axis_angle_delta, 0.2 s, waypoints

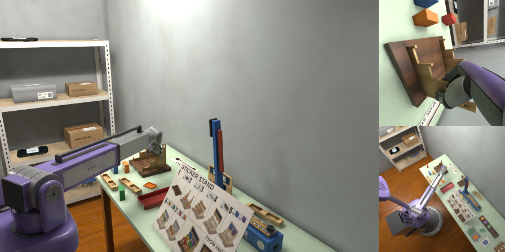R 746 412 92, 58 -4 -82, -14 98 -14, 7, tips 15 37 122, 21 62 123, 3 57 123, -12 54 119, -28 70 108. Base. Camera -24 -949 797, 55 77 -31, 82 -58 1

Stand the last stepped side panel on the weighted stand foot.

position: 0.0 0.0 0.0; gripper: 1.3; thumb: 0.0 -0.3 0.0; index: 0.0 0.2 0.1; middle: 0.0 0.3 0.0; ring: 0.0 0.5 0.0; little: 0.0 0.2 0.0
